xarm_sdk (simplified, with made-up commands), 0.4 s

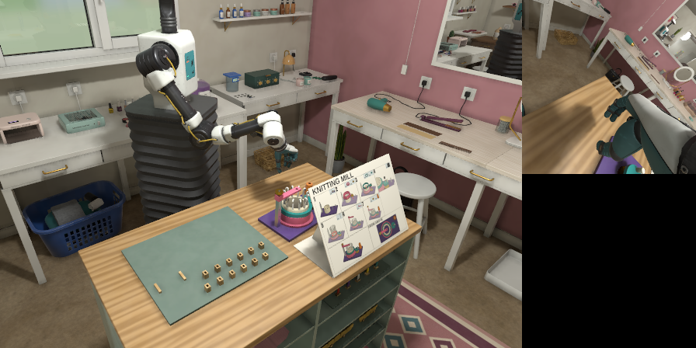R 503 -76 930, 4 2 -100, 31 95 3, 45, tips 15 17 125, 24 77 126, 7 76 126, -10 40 66, -21 39 59. Base. Camera 753 -1387 1672, -22 83 -51, 96 27 2
arm.set_servo_cartesian([502.7, -76.4, 930.3, 178.4, 1.9, 161.6])
arm.set_gripper_position(395)
arm.move_thumb(14.8, 16.9, 124.7)
arm.move_index(23.8, 76.7, 125.7)
arm.move_middle(6.7, 76.3, 125.6)
arm.move_ring(-9.6, 39.8, 65.7)
arm.move_little(-21.2, 39.5, 59.3)
base.move(0.0, 0.0, 0.0)

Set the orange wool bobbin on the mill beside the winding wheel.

finish()
